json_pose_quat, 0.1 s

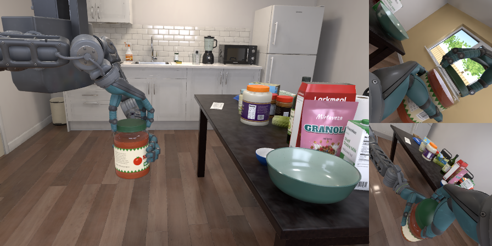R 450 -295 202, 0 -1 -100, 63 78 0, 77, tips 12 2 124, 22 93 125, 5 95 125, -12 90 122. L 458 -294 131, -10 -99 6, -100 10 0, 93, tips 12 9 124, 20 -99 126, 3 -99 126, -13 -99 122. Base. Camera 768 -914 423, -24 92 -30, 97 26 2
{"right": {"position": [0.450, -0.295, 0.202], "rotation": [0.003, 0.334, 0.943, -0.003], "gripper": 0.077, "thumb": [0.012, 0.002, 0.124], "index": [0.022, 0.093, 0.125], "middle": [0.005, 0.095, 0.125], "ring": [-0.012, 0.090, 0.122]}, "left": {"position": [0.458, -0.294, 0.131], "rotation": [0.541, 0.460, -0.506, 0.490], "gripper": 0.093, "thumb": [0.012, 0.009, 0.124], "index": [0.020, -0.099, 0.126], "middle": [0.003, -0.099, 0.126], "ring": [-0.013, -0.099, 0.122]}, "base": [0.000, 0.000, 0.000]}

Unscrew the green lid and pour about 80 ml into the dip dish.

{"right": {"position": [0.450, -0.297, 0.203], "rotation": [0.004, 0.126, 0.992, -0.002], "gripper": 0.062, "thumb": [0.017, 0.050, 0.115], "index": [0.021, 0.064, 0.123], "middle": [0.005, 0.078, 0.123], "ring": [-0.012, 0.083, 0.122]}, "left": {"position": [0.459, -0.295, 0.133], "rotation": [0.558, 0.447, -0.516, 0.473], "gripper": 0.078, "thumb": [0.018, -0.038, 0.125], "index": [0.019, -0.080, 0.128], "middle": [0.005, -0.077, 0.125], "ring": [-0.012, -0.089, 0.123]}}
